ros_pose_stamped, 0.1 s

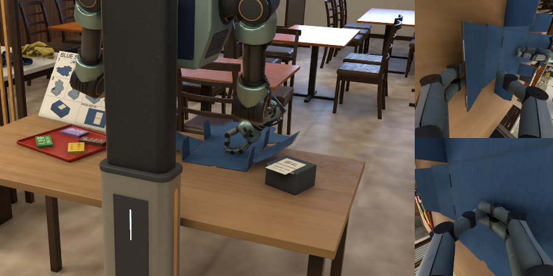R 487 -35 16, 3 66 -75, 10 -74 -66, 0, tips 0 -9 144, 12 0 145, -12 -2 143. L 478 221 56, 4 -72 -69, 4 -69 73, 41, tips 0 29 145, 12 -29 147, -12 -28 147. Base. Camera -1281 -653 715, 88 35 -33, 38 -92 3
right_pose: {position: {x: 0.4873, y: -0.0349, z: 0.0164}, orientation: {x: -0.933, y: -0.042, z: -0.031, w: 0.355}}
right_gripper: {position: 0.0000}
right_thumb: {thumb_x: 0.0000, thumb_y: -0.0091, thumb_z: 0.1438}
right_index: {index_x: 0.0115, index_y: 0.0000, index_z: 0.1445}
right_middle: {middle_x: -0.0115, middle_y: -0.0024, middle_z: 0.1432}
left_pose: {position: {x: 0.4778, y: 0.2210, z: 0.0563}, orientation: {x: 0.918, y: 0.025, z: 0.012, w: 0.395}}
left_gripper: {position: 0.0408}
left_thumb: {thumb_x: 0.0000, thumb_y: 0.0295, thumb_z: 0.1452}
left_index: {index_x: 0.0115, index_y: -0.0285, index_z: 0.1467}
left_middle: {middle_x: -0.0115, middle_y: -0.0283, middle_z: 0.1469}
base: {forward: 0.0000, left: 0.0000, turn_left: 0.000}

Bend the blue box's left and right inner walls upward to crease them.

right_pose: {position: {x: 0.4858, y: -0.0339, z: 0.0110}, orientation: {x: -0.932, y: -0.043, z: -0.030, w: 0.358}}
right_gripper: {position: 0.0004}
right_thumb: {thumb_x: 0.0000, thumb_y: -0.0078, thumb_z: 0.1442}
right_index: {index_x: 0.0115, index_y: 0.0025, index_z: 0.1453}
right_middle: {middle_x: -0.0115, middle_y: 0.0056, middle_z: 0.1462}
left_pose: {position: {x: 0.4798, y: 0.2141, z: 0.0756}, orientation: {x: 0.910, y: 0.031, z: -0.003, w: 0.414}}
left_gripper: {position: 0.0406}
left_thumb: {thumb_x: 0.0000, thumb_y: 0.0293, thumb_z: 0.1452}
left_index: {index_x: 0.0115, index_y: -0.0282, index_z: 0.1466}
left_middle: {middle_x: -0.0115, middle_y: -0.0284, middle_z: 0.1461}
